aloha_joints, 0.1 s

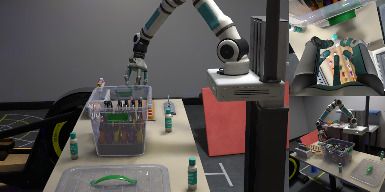R joints 37 31 105 31 54 16, 524 -218 196, 18 39 -90, 30 -89 -33, 40, tips 0 -28 147, 26 -9 147, 16 22 147, -17 22 146, -27 -9 147. Torso joints 691. Base. Camera 449 1919 718, 1 -97 -26, -100 0 -3
[0.648, 0.544, 1.835, 0.547, 0.941, 0.279, 0.25, 0.000, -0.028, 0.147, 0.026, -0.009, 0.147, 0.016, 0.022, 0.147, -0.017, 0.022, 0.146, -0.027, -0.009, 0.147, 0.691, 0.000, 0.000, 0.000]

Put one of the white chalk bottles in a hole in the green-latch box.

[0.655, 0.561, 1.825, 0.545, 0.947, 0.285, 0.25, 0.000, -0.027, 0.147, 0.026, -0.008, 0.147, 0.016, 0.023, 0.147, -0.017, 0.022, 0.146, -0.026, -0.009, 0.147, 0.691, 0.000, 0.000, 0.000]
